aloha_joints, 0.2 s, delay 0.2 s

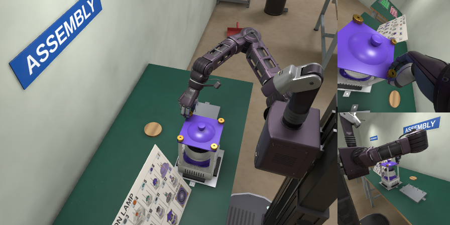R joints 116 57 -106 123 109 -51 -6, 410 -91 253, 0 -1 -100, 36 93 -1, 18, tips 11 23 104, 20 54 105, 5 54 105, -8 34 52, -17 33 48. Torso joints 648. Base. Camera 213 659 1124, 24 -62 -74, -95 -32 -3
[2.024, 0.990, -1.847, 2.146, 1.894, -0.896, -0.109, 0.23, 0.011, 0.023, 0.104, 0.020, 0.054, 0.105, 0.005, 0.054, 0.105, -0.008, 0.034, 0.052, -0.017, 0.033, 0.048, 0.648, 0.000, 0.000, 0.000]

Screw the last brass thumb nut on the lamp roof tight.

[2.190, 0.886, -1.963, 2.386, 1.301, -1.081, 1.217, 0.04, 0.015, 0.037, 0.100, 0.019, 0.047, 0.103, 0.005, 0.045, 0.102, -0.009, 0.034, 0.049, -0.017, 0.033, 0.046, 0.647, 0.000, 0.000, 0.000]
